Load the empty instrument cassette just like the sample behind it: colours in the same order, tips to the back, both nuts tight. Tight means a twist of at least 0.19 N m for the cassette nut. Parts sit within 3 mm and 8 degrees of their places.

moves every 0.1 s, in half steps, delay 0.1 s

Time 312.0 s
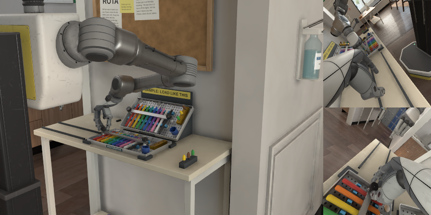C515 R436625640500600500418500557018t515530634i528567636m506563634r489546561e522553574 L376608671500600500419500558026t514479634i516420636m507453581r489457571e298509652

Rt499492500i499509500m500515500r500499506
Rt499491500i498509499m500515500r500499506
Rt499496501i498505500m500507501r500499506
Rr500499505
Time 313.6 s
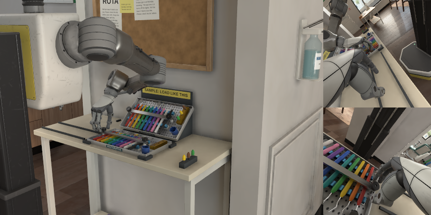C515 R436625639498600500444499417038t514524634i526578636m507578635r489543571e494554593 L376608671500600500419500558026t514479634i516420636m507453581r489457571e298509652

R501498498501388496500
R503498499501388496500
R503498497501388496500
R501496496501388496500
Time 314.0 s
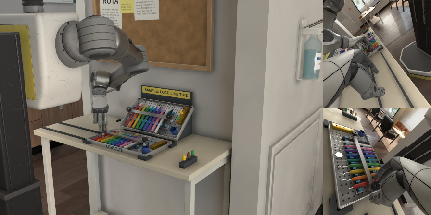C515 R436625639498600500520500402038t514524634i526578636m507578635r489543571e476545601 L375608671500600500419500558026t514479634i516420636m507453581r489457571e298509652

R503496497501390496500e465462515
R503498497501390496500e490478505
R503498497503388497500e508496501
R503498499503388497500e527504495
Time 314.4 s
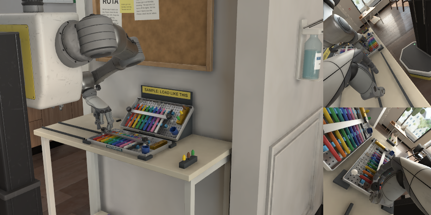C515 R436625639499600499584500446038t514524634i526578636m507578635r489543571e471538604 L375608671500600500419500558026t514479634i516420636m507453581r489457571e298509652

R503498499503388499500e544516488
R500498500503388499500e557518484
R500498500504390499500
R500498500504388499500e558464491
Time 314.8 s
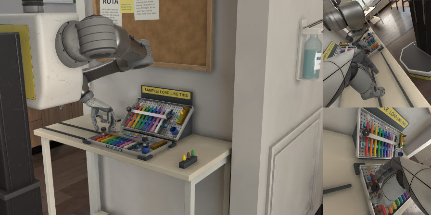C515 R436625639499600498597501523038t514524634i526578636m507578635r489543571e481540602 L376608671500600500419500558026t514479634i516420636m507453581r489457571e298509652

R500496500503388499500e562458488
R501496498502388501500
R501496498501392503500
R501496496501408503500
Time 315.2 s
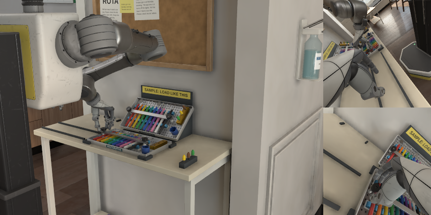C515 R436625639501600499552500585038t514524634i526578636m507578635r489543571e493531600 L375608671500600500419500558026t514479634i516420636m507453581r489457571e298509652

R501496496501428503500
R501496496501456503500
hold
hold
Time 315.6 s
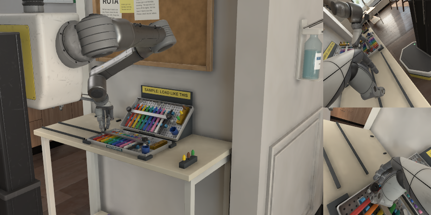C515 R436625639501600499511500599038t514524634i526578636m507578635r489543571e501523597 L376608671500600500419500558026t514479634i516420636m507453581r489457571e298509652

hold
Rt500502500i499496500m500497500
Rt501504500i499494500m500495500
Ri500494500m500495500
Rt501504500i500494500m500495500
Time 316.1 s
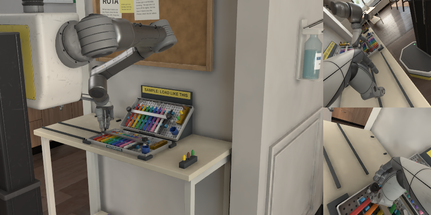C515 R436625639500600500511500599034t514525634i525575636m507576635r489543571e502522597 L376608671500600500419500558026t514479634i516420636m507453581r489457571e298509652

Rt501503500i500494500m500495500
Rt501503500i500494500m500495500
Rt501503500i500494499m500495500
Rt501504500i500494499m500495500
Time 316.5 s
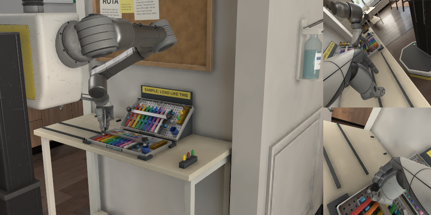C515 R436625639500600500511500599023t515529634i526567636m506569635r489543571e502522597 L376608671500600500419500558026t514479634i516420636m507453581r489457571e298509652

Rt500499500i500499500m500495500
Rm500495500
Rt500502500i499498500m500499500
Rt501516496i498491497m500494496r500500499
Rt503528491i498486495m499488494r500500497
Rt503529489i498485494m499487493
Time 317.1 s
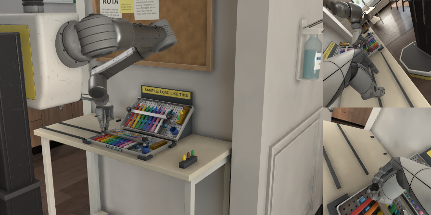C515 R436625639500600500511500599017t515531634i525565636m507564635r489543571e502522597 L376608671500600500419500558026t514479634i516420636m507453581r489457571e298509652

R499498497500510500500t503529489i497485494m499487494r500500497
R499498497500534500500t503529489i496484494m500487494r500500497
R498498499500562500500t503531488i496483494m500486494r500500497
R498498499500588500500t504535485i496481492m500485492r500500497
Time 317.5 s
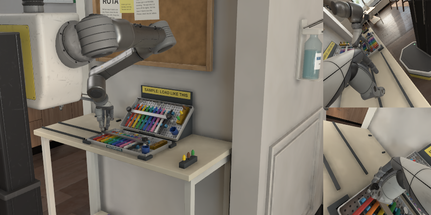C515 R436625639500600500521500598014t516533634i526564635m506562634r489543567e500524597 L376608671500600500419500558026t514479634i516420636m507453581r489457571e298509652

R498498499501604498500t504539483i496479491m500483491r500501497
R496498499501612498500t504539482r500501497
R496498499501612498500t504539482m499484491r500501497
R494498498500612500500t504540482r500501498e440568502
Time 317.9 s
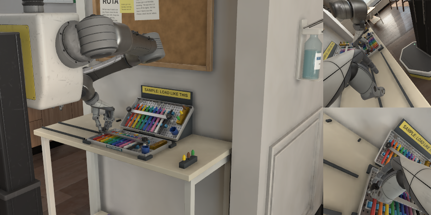C515 R437625639500600499578500562015t515532634i525563636m509562635r489544563e489535600 L376608671500600500419500558026t514479634i516420636m507453581r489457571e298509652

R496498499500612500500t504540482
R499498497500612500500t504538483m499483491r500502499e444544502
R499500497501612498500t504538482e444508510
R499498497500612500500t503538482e450490514
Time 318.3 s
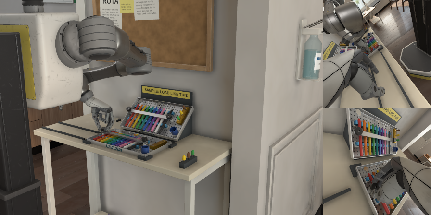C515 R436625639500600499599500487014t516533634i525564636m506562635r489545561e479547601 L376608671500600500419500558026t514479634i516420636m507453581r489457571e298509652

R498498499500612500500t503538482i497478490e463496508
R498498499500612500500t503537483e481504500
R500498500502612501500t503537483e499506497
R501498498502612501500t503537483e519506494
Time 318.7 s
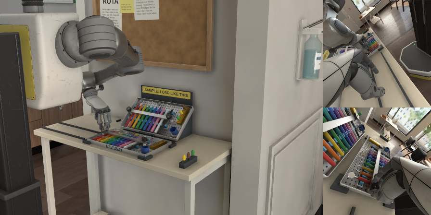C515 R436625639500600499561499420013t516534633i525564636m506563635r489547560e472546602 L375608671500600500419500558026t514479634i516420636m507453581r489457571e298509652

R500498500501612503500t503537483
R500498500501612503500t502537483
R503498499501612503500t502536483
R503498499501612503500t502536483
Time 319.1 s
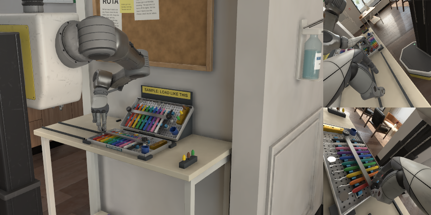C515 R436625639500600500476500403013t516534633i526564636m506563635r489547560e484552597 L376608671500600500419500558026t514479634i516420636m507453581r489457571e298509652

R503498499501614503500t502537483
R501498498502614501500t502537483
R501498498501614503500t502537483
R503498499501614503500t502537483
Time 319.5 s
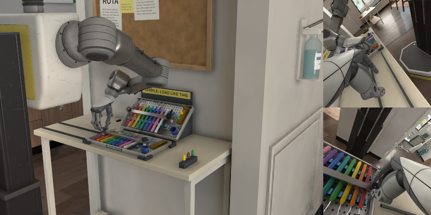C515 R436625639501600500420501441013t516534634i526564636m506562635r489547560e499557589 L376608671500600500419500558026t514479634i516420636m507453581r489457571e298509652

R503498499501614503500t502537483m500484492e579520430
R503498497501612503500t502537483
R501498496501604503500t502537483
R501496496501584503500t502537483
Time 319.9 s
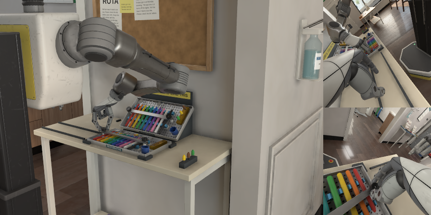C515 R436625639501600500401501517014t516533634i526564636m508563635r489547560e516559576 L375608671500600500419500558026t514479634i516420636m507453581r489457571e298509652

R499496496501558503500t502537483
R499496496501528503500t502537483
Rt502537483
Rt502537483
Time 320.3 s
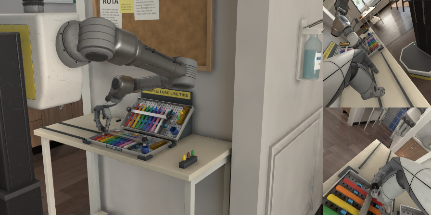C515 R436625639500600500418500557014t516533634i526564636m508563635r489547560e521554573 L376608671500600500419500558026t514479634i516420636m507453581r489457571e298509652

Rt502537483
Rt502537483
Rt500524492i497487495m498489495
Rt500504499i500498499m500498499
Rt500499500i500501500m500501500
Rm501501500
Ri499501500
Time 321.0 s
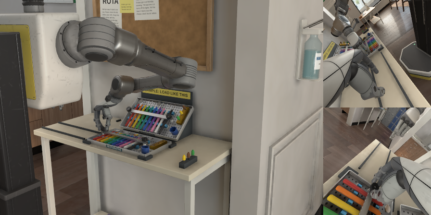C515 R436625639500600500418500557018t515531634i527566636m508565635r489547560e521554573 L376608671500600500419500558026t514479634i516420636m507453581r489457571e298509652

Rt500500499m500501500
Rt500497499i500504499m501504499
Rt499494499i500509499m500510499r500498504
Rt499491500i500512499m500514499r500497507
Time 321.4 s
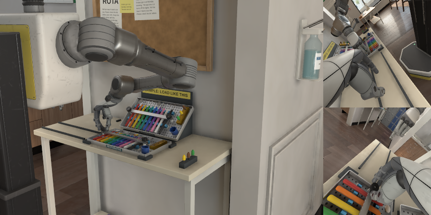C515 R436625639500600500418500557021t515530633i526567636m508566635r489547560e521554573 L376608671500600500419500558026t514479634i516420636m507453581r489457571e298509652

Rt499494501i500508500m498511500r500497507
Rt500498501m499504501r500499506
Rr500500504
R501500496501492498500
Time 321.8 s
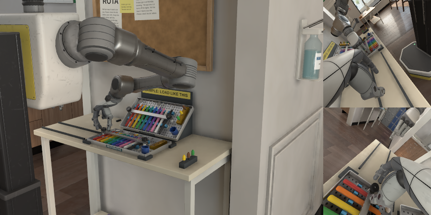C515 R436625639500600500418500557041t514522634i526578635m507580635r489543568e521554573 L376608671500600500419500558026t514479634i516420636m507453581r489457571e298509652

R501500496501468498500
R501500496500442500500r500500501
R501500498500414500500
R501500498500398500500
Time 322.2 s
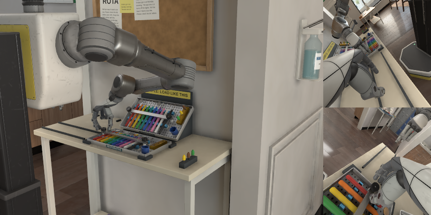C515 R436625639501600500408501539039t514523634i526578635m507579635r489543571e519556574 L376608671500600500419500558026t514479634i516420636m507453581r489457571e298509652

R499498497500390500500
R499498497500388500500
R499496497498388499500
R499496497499388497500
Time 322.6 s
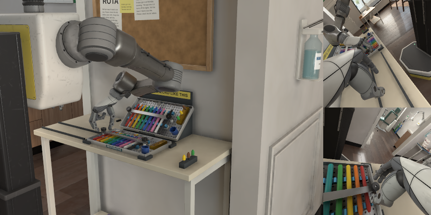C515 R436626639499600501406500465039t514523634i526578635m507579635r489543571e506558584 L376608671500600500419500558026t514479634i516420636m507453581r489457571e298509652

R499496497501388498500
R499498496501388498500
R501498496499388496500e396454550
R501498496502390494500
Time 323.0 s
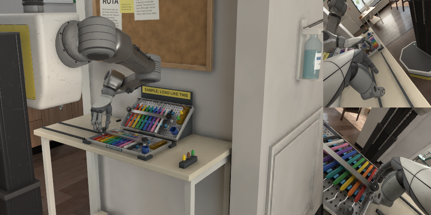C515 R436625639497600501460499408039t514523634i526578635m507579635r489543571e487552596 L375608671500600500419500558026t514479634i516420636m507453581r489457571e298509652

R503496499501388496500
R503496497501388496500
R503496499501388496500
R501498498501388496500e473466512
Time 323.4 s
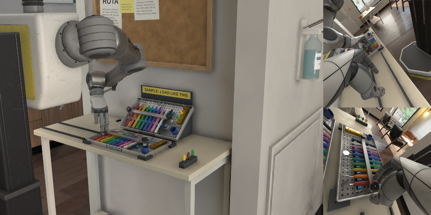C515 R436625639498600500537500407039t514523634i526578635m507579635r489543571e473543603 L375608671500600500419500558026t514479634i516420636m507453581r489457571e298509652

R503498497501388496500e497488503
R503498497503388497500e518500498
R503498499503388499500e537508492
R501498498503388499500e549512487
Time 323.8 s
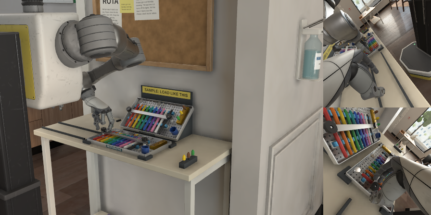C515 R436625639499600499592500462039t514523634i526578635m507579635r489543571e473538604 L375608671500600500419500558026t514479634i516420636m507453581r489457571e298509652

R500498500503390499500e557510484
R500496500504390499500m499500500
R500496500504388499500e562470488
R501496498502388501500
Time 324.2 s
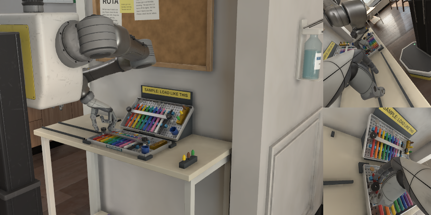C515 R436625639500600499592501539039t514523634i526578635m507578635r489543571e484538601 L376608671500600500419500558026t514479634i516420636m507453581r489457571e298509652

R501498498502388501500
R501496498502396501500
R501496496501414503500
R501496498501440503500
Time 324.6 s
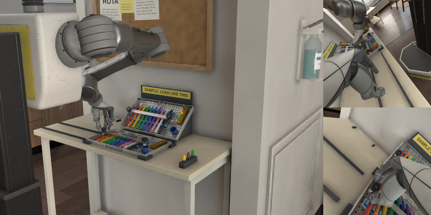C515 R436626639502600499538500593039t514523634i526578635m506578635r489543571e497528599 L376608671500600500419500558026t514479634i516420636m507453581r489457571e298509652

R501496498501468503500
hold
hold
hold
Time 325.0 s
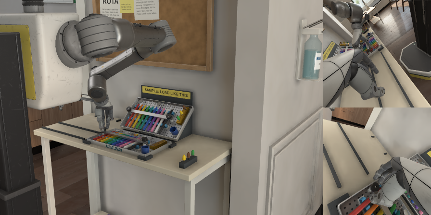C515 R436625639501600499510500599039t514523634i526578635m506578635r489543571e501523597 L376608671500600500419500558026t514479634i516420636m507453581r489457571e298509652

Rt500503500i500498500m501497500
Rt501505500i500496500m501495500
Ri500496500m500495500
Rt501504500i500496500m500495500
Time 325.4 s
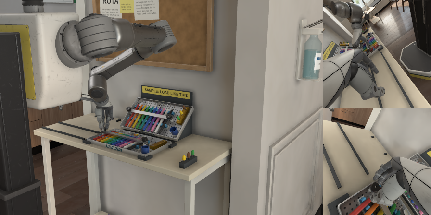C515 R436625639501600500511500599032t515526634i526575635m507575635r489543571e501523597 L376608671500600500419500558026t514479634i516420636m507453581r489457571e298509652

Rt501503500i500496500m500495500
Rt501503500i500496500m500495500
Rt501503500i500496500m500495500
Rt501504500i500496500m500495500
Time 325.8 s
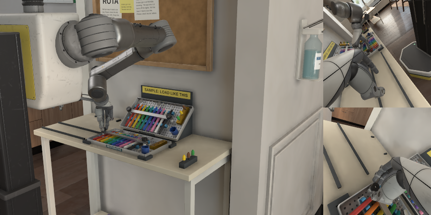C515 R436625639501600500511500599023t515530634i526571635m507569635r489543571e501523597 L376608671500600500419500558026t514479634i516420636m507453581r489457571e298509652

Rt500499500i500496500m500495500
Ri500496500m500499500
Ri500496500
Ri500495500
Rt500506499i499498499m500496498
Rt502521494i498492496m499489495r500500498
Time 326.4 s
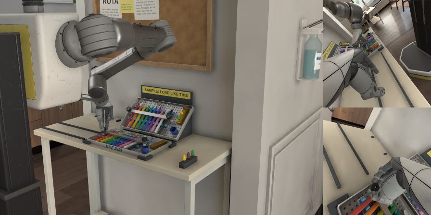C515 R436625639501600500511500599020t515529634i526565636m507566636r489543571e501523597 L376608671500600500419500558026t514479634i516420636m507453581r489457571e298509652

Rt504534487i497485494m499483492r500500497
Rt503531488i497485494r500500497
R499498497502510501500t502528490i497486495m499486494r500500497
R499498497500532500500t503531487i497484493m498484492r500500497
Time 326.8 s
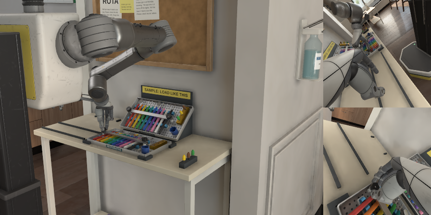C515 R436625639501600500511500599015t516533634i526565635m507564635r489543568e501523597 L376608671500600500419500558026t514479634i516420636m507453581r489457571e298509652

R499498497500558500500t502528490i497486495m499486494r500500497
R499498497500586500500t503531487i497484493m499485492r500500497
R501498498500604500500t503535485i496482493m500483492r500501497
R499498497500612500500t504537483i497481492m499482490r500501497
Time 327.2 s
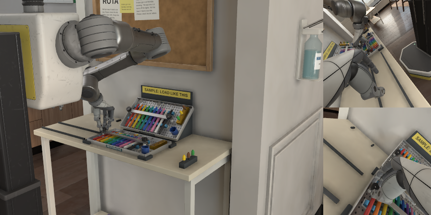C515 R436625639500600500555501583015t516533634i525565635m506563635r489544565e496529599 L375608671500600500419500558026t514479634i516420636m507453581r489457571e298509652

R499498496501614498500t503537483m499483491r500501497e436570507
R499498497501612498500t503537483r500501498
R499498497501612498500t503536483
R501498496498614499500t503536484r500502499e441536505
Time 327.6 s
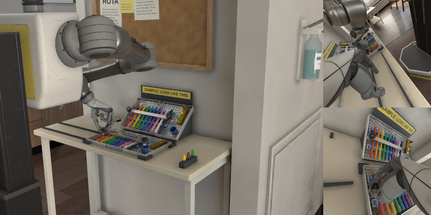C515 R436625639500600500600500509013t516534633i526564635m503563635r489545561e481545600 L375608671500600500419500558026t514479634i516420636m507453581r489457571e298509652

R502498494498614499500t502535484m502483491e445508511
R501498496500612500500t502535484e454494511
R501498496501610498500t502535484e466494507
R501498496500610500500t502535484e480500503
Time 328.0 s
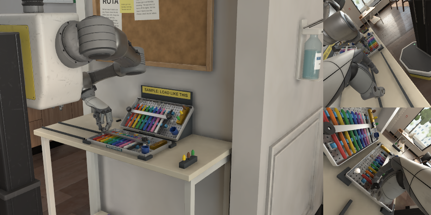C515 R436625639500600499581500441013t516534633i526564635m504563635r489547560e474546602 L376608671500600500419500558026t514479634i516420636m507453581r489457571e298509652

R501496496502610501500t501535484e501506498
R501496496502612501500t501535484e519508494
R501498496501610503500t501535484e537512492
R501498498501610503500t501535484e557514484
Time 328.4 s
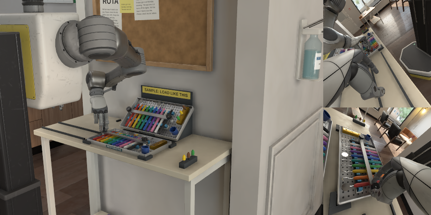C515 R436625639501600500515500401013t516534633i526564635m504563635r489547560e474547601 L376608671500600500419500558026t514479634i516420636m507453581r489457571e298509652

R501496498501604503500t501535484
R501496498501586503500t500534484m502482490
R501496496501560503500t500534484
R501496496501530503500t500535484m499482490
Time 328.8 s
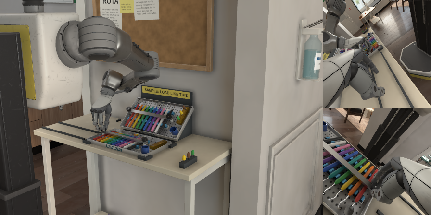C515 R436625639500600500450500414015t516533633i527564635m510564635r489547560e487550597 L376608671500600500419500558026t514479634i516420636m507453581r489457571e298509652

Rt500536484m494483492
R501496496502500501500t500535485i496483493
Rt500535485
Rt500536484i496482493m499483491
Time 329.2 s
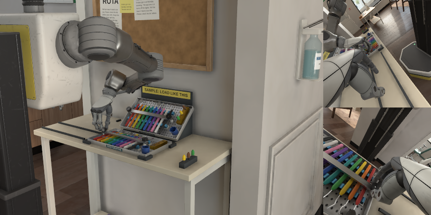C515 R436625639500600500443500418015t516533633i526564635m507563635r489547560e491552595 L376608671500600500419500558026t514479634i516420636m507453581r489457571e298509652

R499498497500502500500t500536484
R501498498500508500500t500536484
R501496498500518500500t500536484i497481492
R501498498502532501500t500535485i498482493m498484492
